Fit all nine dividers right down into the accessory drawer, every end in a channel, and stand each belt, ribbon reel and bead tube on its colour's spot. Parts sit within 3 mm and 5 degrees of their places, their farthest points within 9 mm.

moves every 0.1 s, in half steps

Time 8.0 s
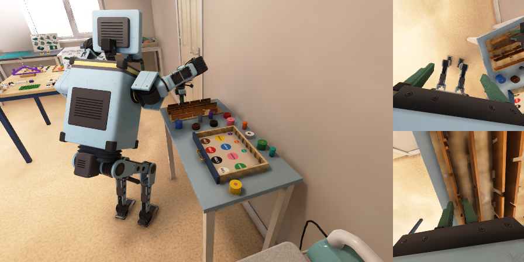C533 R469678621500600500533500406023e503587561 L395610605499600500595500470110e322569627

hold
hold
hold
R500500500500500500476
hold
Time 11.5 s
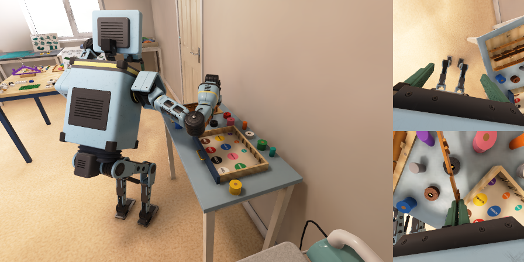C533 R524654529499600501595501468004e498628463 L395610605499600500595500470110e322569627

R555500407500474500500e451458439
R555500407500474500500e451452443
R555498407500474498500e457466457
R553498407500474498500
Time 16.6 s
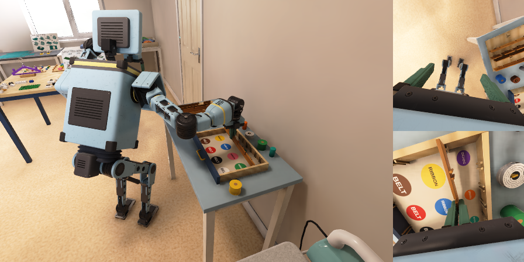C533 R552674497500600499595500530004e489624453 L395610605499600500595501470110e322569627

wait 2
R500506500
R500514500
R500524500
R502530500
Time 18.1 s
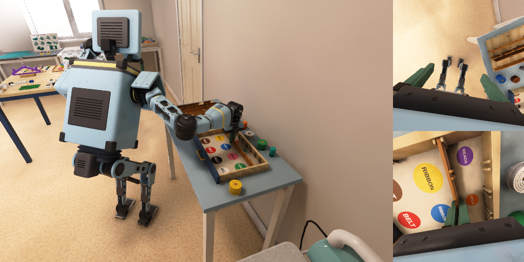C533 R552681497501600500595499530004e488626453 L394610605500600500595500470110e322569627

R502504500500500500510
R502502500
hold
hold
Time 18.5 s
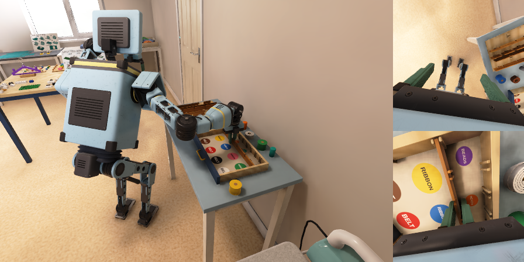C533 R552682497501600500595499530014e488626453 L395610605499600500595501470110e322569627

R500496500
R500482498
R500464498
R498438500e504478498
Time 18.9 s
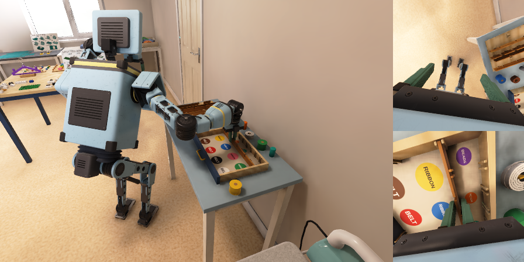C533 R552678496501600500595499530014e488626452 L395610605499600500595501470110e322569627

R496420506500502500500
R480426526500512500500
R461446551500524500500
R449468571500532500500
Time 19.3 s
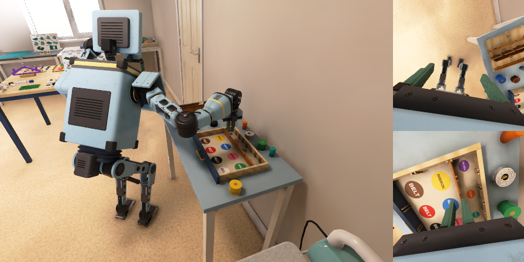C533 R547663502501600500598499522014e489622453 L395610605499600500595501470110e322569627

R441484581500536500500
R439494585500538502500
R439498583500540502500
R439500585500540500500e530492528
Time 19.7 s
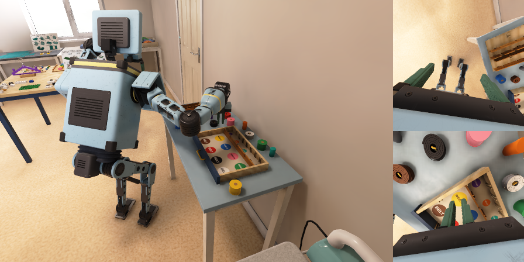C533 R536661518501600499600499498014e494623457 L395610605499600500595501470110e322569627

R437500585500538500500e532490529
R439500583502538500500e537486537
R439500583502538500500
R439500583502538502500
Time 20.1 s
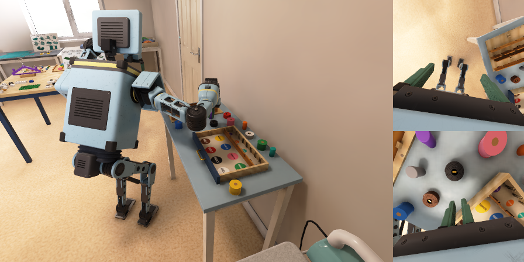C533 R521661538501600499594499466014e501620465 L395610605499600500595501470110e322569627

R439498585502538502500
R439500585502540500500
R439500583500540500500
R439498585502538500500
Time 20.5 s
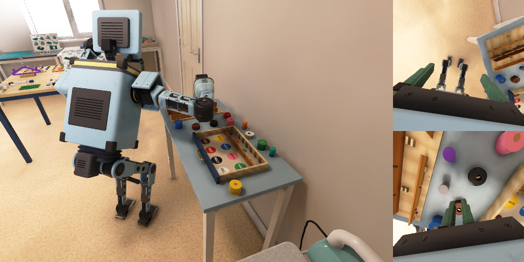C533 R507661556500600499581500441014e511616480 L395610605499600500595501470110e322569627

R439498585502538500500
R439500583502540500500
R439500583502540502500
R439502583502538502500
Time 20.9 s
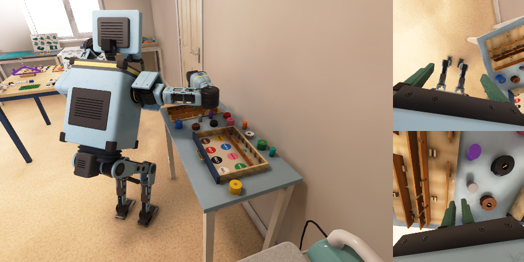C533 R493661574500600500561500421014e519608501 L395610605499600500595501470110e322569627

R441506585502538500500e512472610
R443520581502536500500e504482608
R447530573502532502500e498490596
R465534549502522502500e497498562
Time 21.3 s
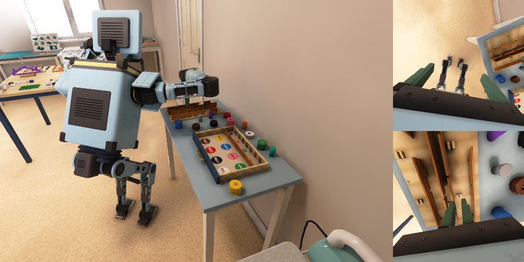C533 R481665591499600500538500408014e520604524 L395610605499600500595501470110e322569627

R484534522502510500500
R496524506502504500500
R500510500
hold
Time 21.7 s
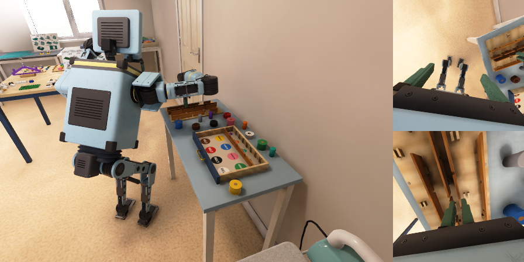C533 R479670594499600500533501406014e519604528 L395610605499600500595501470110e322569627

hold
hold
R502508500
R502516498
R502524498
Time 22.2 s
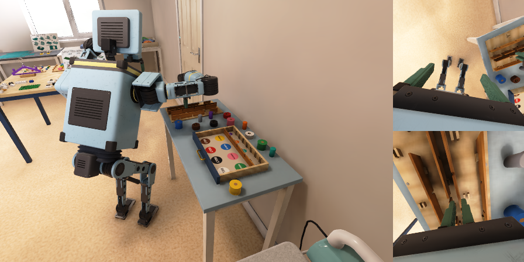C533 R479672594499600501533501406014e519605528 L395610605499600500595500470110e322569627

R502528498
R502526498
R502520500
R500512500
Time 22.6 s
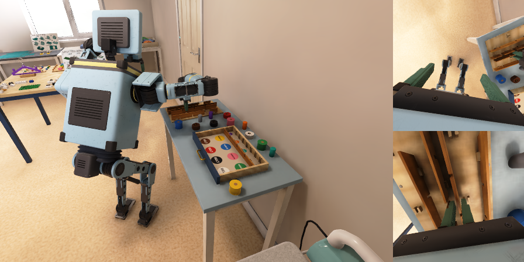C533 R479676593499600501533501406014e519606528 L395610605499600500595500470110e322569627

R500506500e500490504
R500502500e498488504
Re498494504
hold
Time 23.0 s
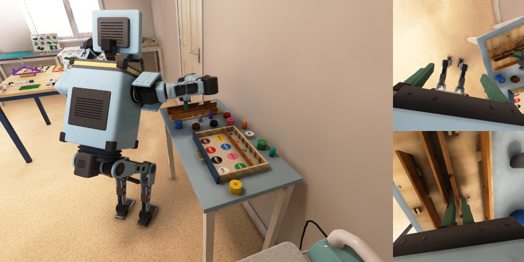C533 R479678593499600501533501406014e519605529 L395610605499600500595500470110e322569627

R500500500498500500485
R500500500
hold
hold
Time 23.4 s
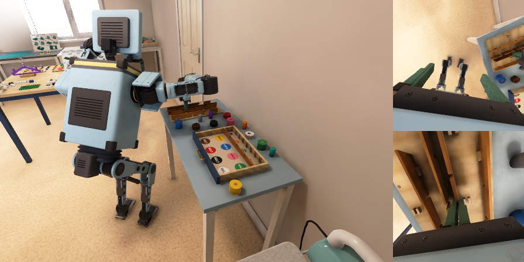C533 R479678593499600500533500406004e519605529 L395610605499600500595501470110e322569627

hold
hold
R500484500
R500464500
R500436498
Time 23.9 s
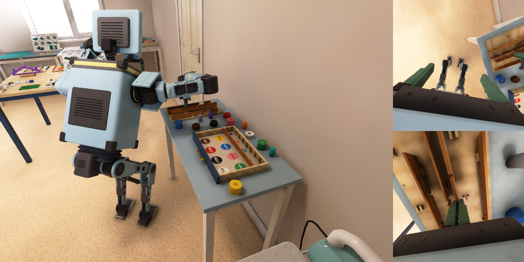C533 R479672593499600500533500406004e519604528 L395610605499600500595501470110e322569627

R504418492500498500500e502482478
R516420472500490500500e503494458
R529432448500482500500
R543452425500476498500
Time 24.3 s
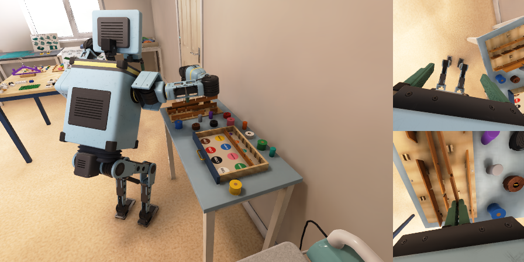C533 R484656586499600501542501409004e520602519 L395610605499600500595500470110e322569627

R549472411498470498500
R553486407498468500500
R552492405498468500500
R550498403498468500500
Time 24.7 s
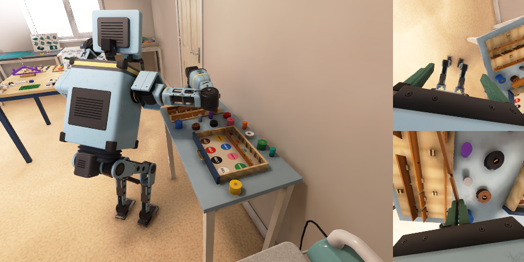C533 R495653566499600501562501422004e517610495 L395610605499600500595500470110e322569627

R548500403498468500500
R548502401498468498500
R548502401498468498500e444538405
R548502401498468500500e438514405
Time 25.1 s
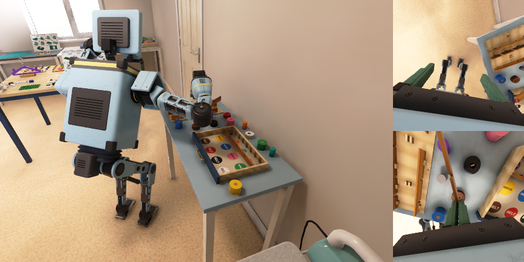C533 R506653545499600501579501439004e507621473 L395610605499600500595500470110e322569627

R546502401498468500500e435492411
R544500401498468500500e431476415
R544500399498468498500e427474421
R542500399500466498500e427492435
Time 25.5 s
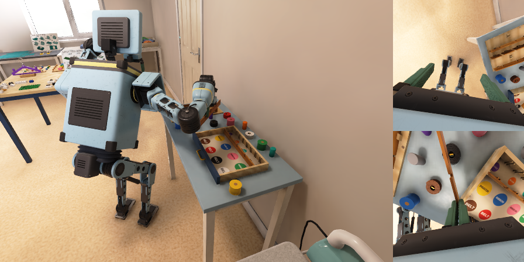C533 R516653523500600500591500460004e492618454 L395610605499600500595500470110e322569627

R540500399500466500500
R540500401498468500500
R538502399498468500500e443492463
R538502399500466500500e445476467
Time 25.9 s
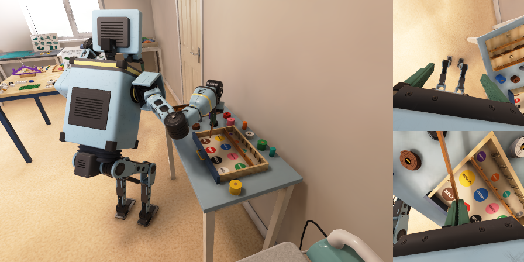C533 R525653501500600500599500483004e479619445 L395610605499600500595501470110e322568627

R536500399500466500500e452478473
R536500399500468498500e460494481
R534500399500468498500
R532504397500466500500
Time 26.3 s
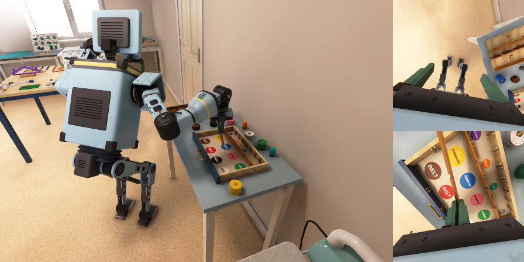C533 R533653479500600500600500507004e469616440 L395610605499600500595500470110e322569627

R532508399498468500500
R530518405498470500500
R525528418500472500500
R517534446500482498500
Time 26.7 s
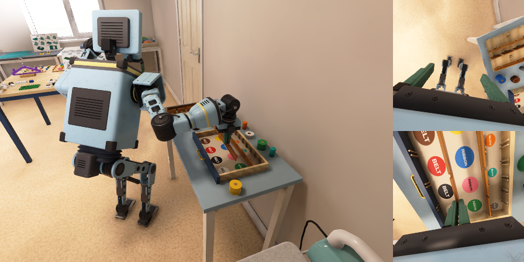C533 R539657460500600500596500528004e466616438 L395610605499600500595500470110e322569627

R508532474500490498500
R504522492
R500510500
hold
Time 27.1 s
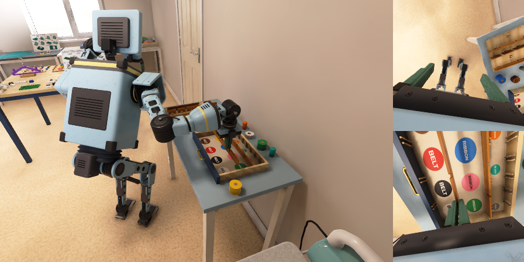C533 R540661458501600500595499531004e465618438 L395610605499600500595500470110e322569627

hold
hold
R500510502
R500520502500502502500
R500526502
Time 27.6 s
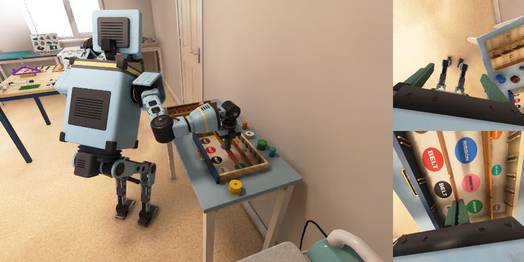C533 R540663458500600500595500530004e465619438 L395610605499600500595500470110e322569627

R500526502
R500522500
R500518500
R500516500
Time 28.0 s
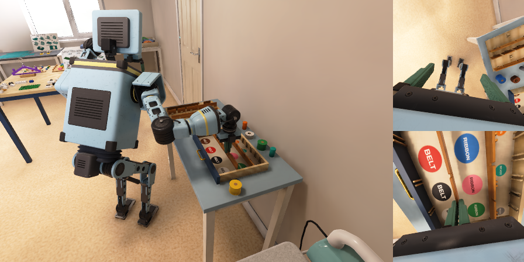C533 R540668458500600500595500530004e465621439 L395610605499600500595500470110e322569627

R500516500
R502520500
R502520502
R500520502
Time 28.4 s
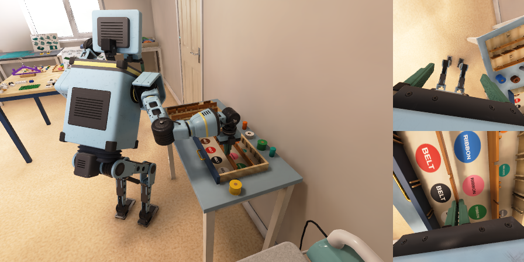C533 R540671458500600500595500530004e465623439 L395610605499600500595500470110e322569627

R500518502500500498518
R502512502
hold
hold
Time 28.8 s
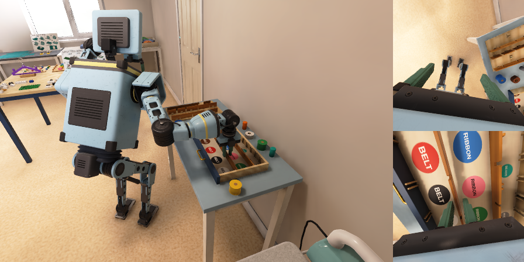C533 R540674458500600500595500530022e465624439 L395610605499600500595501470110e322569627

hold
hold
R492500524
R483500550
R475500576
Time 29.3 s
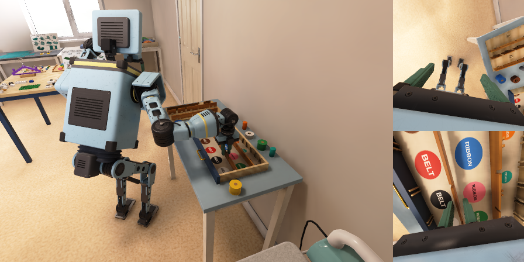C533 R539674462501600500595499530022e464624439 L395610605499600500595501470110e322569627

R472500594
R470500599
R471500590500500500500
R479498568
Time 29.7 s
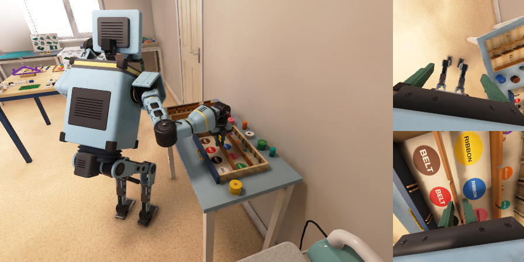C533 R531674483501600500595499530022e467626440 L395610605499600500595501470110e322569627

R487500544
R494500520
hold
hold
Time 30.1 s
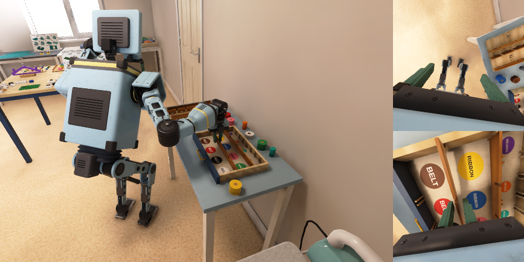C533 R530674489500600500595500530022e469626441 L395610605499600500595501470110e322569627

R500500500500500500478
hold
hold
hold
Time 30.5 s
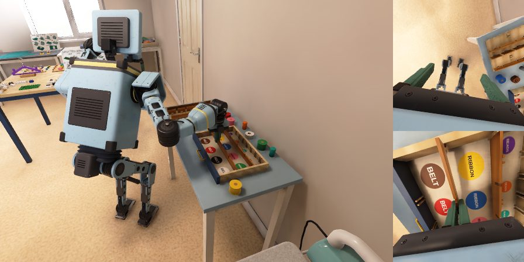C533 R529674489500600500595500530005e469626441 L395610605499600500595500470110e322569627

R502502500
R502506500
R502514500
R502524500
R502534500
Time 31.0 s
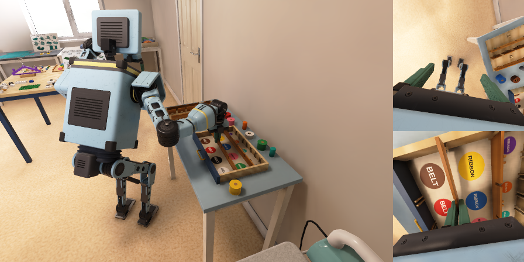C533 R529675489501600500595499530005e469626441 L394610605500600500595500470110e322569627

R502542500
R502536500
R502528500
R502522500
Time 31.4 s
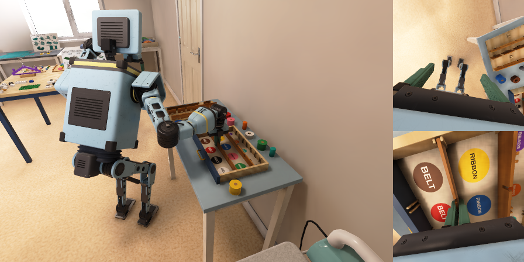C533 R529681489501600500595499530004e469628441 L394610605500600500595500470110e322569627

R504520500
R504520500
hold
hold
R502508500
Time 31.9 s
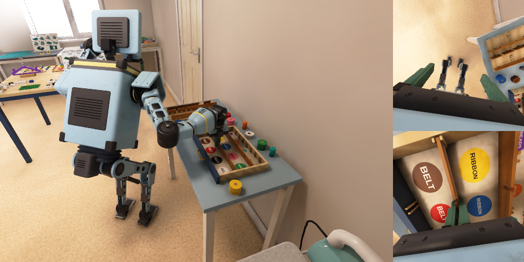C533 R529681489500600500595500530004e469629441 L394610605500600500595500470110e322569627

R502502500500500500510
hold
hold
hold
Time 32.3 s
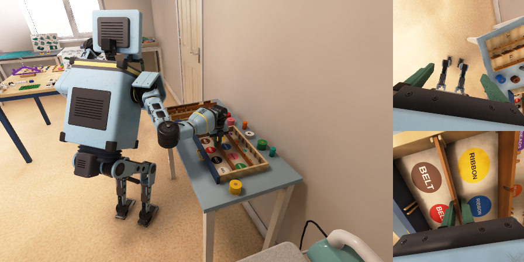C533 R530682489500600500595500530014e469629441 L395610605499600500595501470110e322569627

R500496500
R500482500
R500464500
R500438500500502500500
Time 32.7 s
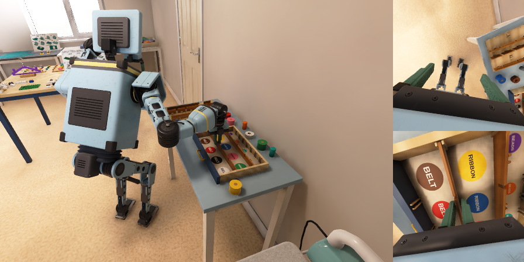C533 R530676489501600500595499530014e469627441 L395610605499600500595501470110e322569627

R498420506500504500509
R490428530500514500500
R483446556500526500500
R479468572500534500500
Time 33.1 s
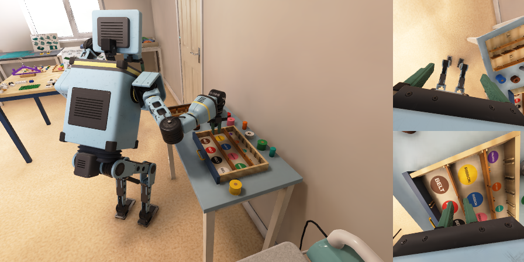C533 R527662498501600500599499517023e473623442 L395610605499600500595501470110e322569627

R475484578500536500500
R473494580500538500500
R471498580500538502500
R469500579500538502500
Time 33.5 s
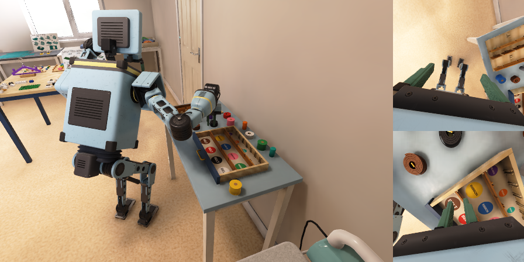C533 R522661513500600500600500492023e483623448 L395610605499600500595501470110e322569627

R469500579500538500500
R467500577502538500500
R467500577502538500500
R465500577502538500500
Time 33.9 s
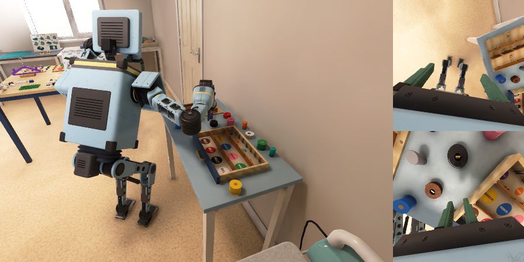C533 R514661530500600500594500465023e494622457 L395610605499600500595501470110e322569627

R463500577500538500500
R461500575500538500500
R461498575502538500500
R459498573502538500500
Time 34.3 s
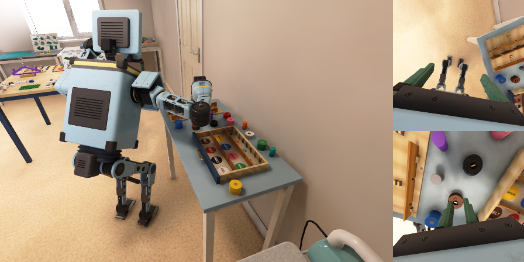C533 R505661548500600500578500438023e505618470 L395610605499600500595501470110e322569627

R459500573502538500500
R457500573502538500500
R455500571502538500500
R453500571502538502500
